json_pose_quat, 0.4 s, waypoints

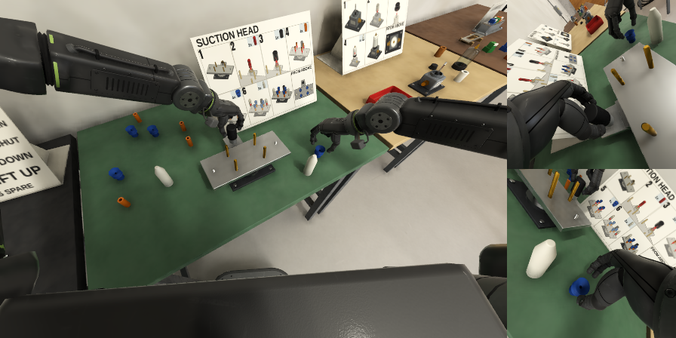R 496 -245 50, 0 0 -100, 73 68 0, 41, tips 13 12 104, 20 66 106, 5 67 105, -8 34 55, -18 33 50. L 542 35 89, 0 2 -100, -61 79 1, 37, tips 13 -15 104, 20 -65 105, 6 -64 105, -8 -33 52, -18 -33 47. Base. Camera 124 -6 507, 54 -4 -84, -7 -100 0
{"right": {"position": [0.496, -0.245, 0.050], "rotation": [0.001, 0.401, 0.916, 0.001], "gripper": 0.041, "thumb": [0.013, 0.012, 0.104], "index": [0.020, 0.066, 0.106], "middle": [0.005, 0.067, 0.105], "ring": [-0.008, 0.034, 0.055], "little": [-0.018, 0.033, 0.050]}, "left": {"position": [0.542, 0.035, 0.089], "rotation": [0.002, -0.324, 0.946, 0.007], "gripper": 0.037, "thumb": [0.013, -0.015, 0.104], "index": [0.020, -0.065, 0.105], "middle": [0.006, -0.064, 0.105], "ring": [-0.008, -0.033, 0.052], "little": [-0.018, -0.033, 0.047]}, "base": [0.000, 0.000, 0.000]}

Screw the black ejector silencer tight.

{"right": {"position": [0.495, -0.245, 0.050], "rotation": [0.001, 0.401, 0.916, 0.000], "ring": [-0.009, 0.033, 0.056], "little": [-0.018, 0.033, 0.049]}, "left": {"position": [0.540, 0.033, 0.090], "rotation": [-0.001, -0.634, 0.774, 0.001], "gripper": 0.036, "thumb": [0.013, -0.016, 0.104], "index": [0.020, -0.062, 0.105], "middle": [0.006, -0.062, 0.105], "ring": [-0.008, -0.033, 0.055], "little": [-0.018, -0.033, 0.049]}}
